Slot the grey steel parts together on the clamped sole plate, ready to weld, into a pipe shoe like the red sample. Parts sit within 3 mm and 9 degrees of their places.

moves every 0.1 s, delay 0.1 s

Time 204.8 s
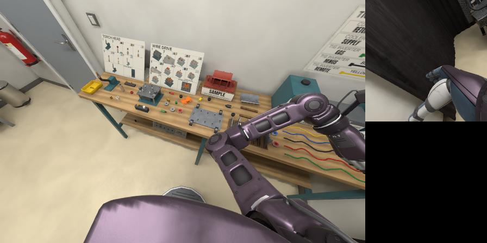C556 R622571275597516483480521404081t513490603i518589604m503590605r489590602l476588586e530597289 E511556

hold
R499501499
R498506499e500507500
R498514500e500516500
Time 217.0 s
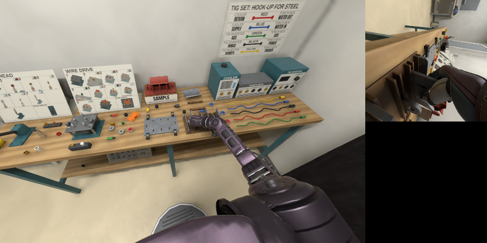C550 R515645376489558581401501485002t513532604i520546605m506546605r492534550l482533545e565612283 E481550

R479471499501499497500r500501498l500501499
R463476499501498494500e484501512
R451488499501497491500
R445496499502497490500
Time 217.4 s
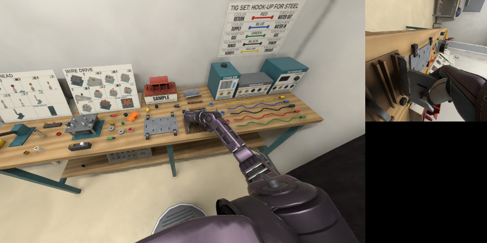C550 R504636376490558581402507483001t513532604i520546605m506545605r492535548l482534544e563611287 E481550

R443497498502497490500
R447502497502497491500r500501499l500501499
R454508498502498492500
R466513498501499495500
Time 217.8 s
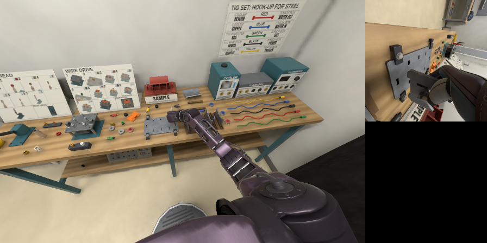C550 R482637376495557582405522479001t513532604i520546605m506546605r492535547l482535543e547612293 E481550

R482515498501499497500
R494513498
R499506498
hold
